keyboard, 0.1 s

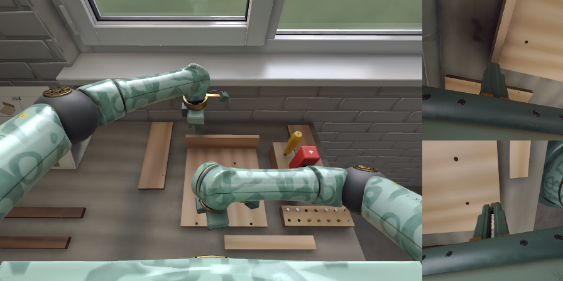R 10 564 144, 1 100 0, 13 -1 -99, 6. L -44 533 424, 0 100 1, 0 1 -100, 0. Base. Head 0 55. Camera 663, 0 82 57, 100 0 0

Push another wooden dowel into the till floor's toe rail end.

R> a17 f7 s2 q2 x6
